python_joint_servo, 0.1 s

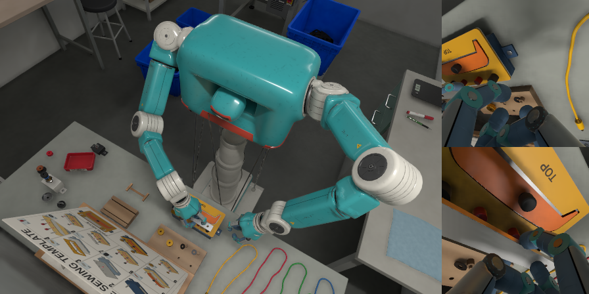R joints 46 3 -43 79 48 -88 -31, 425 65 923, -3 37 -93, 1 93 37, 0, tips 0 23 85, 15 0 123, 0 30 123, -15 0 123. L joints 109 54 -144 119 71 -1 20, 402 207 967, 16 -44 -88, -30 83 -47, 0, tips 0 -23 85, 15 0 123, 0 -18 123, -15 0 124. Torso joints 554. Base. Camera 680 231 1855, -51 -22 -83, -49 87 8
right.servo_j([0.804, 0.047, -0.744, 1.374, 0.837, -1.541, -0.536])
right.gripper.move(0.000)
right.move_thumb(0.000, 0.023, 0.085)
right.move_index(0.015, 0.000, 0.123)
right.move_middle(0.000, 0.030, 0.123)
right.move_ring(-0.015, 0.000, 0.123)
left.servo_j([1.903, 0.951, -2.518, 2.071, 1.238, -0.024, 0.352])
left.gripper.move(0.000)
left.move_thumb(0.000, -0.023, 0.085)
left.move_index(0.015, 0.000, 0.123)
left.move_middle(0.000, -0.018, 0.123)
left.move_ring(-0.015, 0.000, 0.124)
torso.move(0.554)
base.move(0.000, 0.000, 0.000)

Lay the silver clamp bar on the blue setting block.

right.servo_j([0.804, 0.042, -0.745, 1.360, 0.832, -1.535, -0.530])
right.move_thumb(0.000, 0.024, 0.085)
right.move_index(-0.003, 0.000, 0.114)
right.move_middle(0.000, 0.029, 0.123)
right.move_ring(0.002, 0.000, 0.114)
left.servo_j([1.903, 0.951, -2.517, 2.072, 1.238, -0.025, 0.352])
left.move_ring(-0.014, 0.000, 0.124)
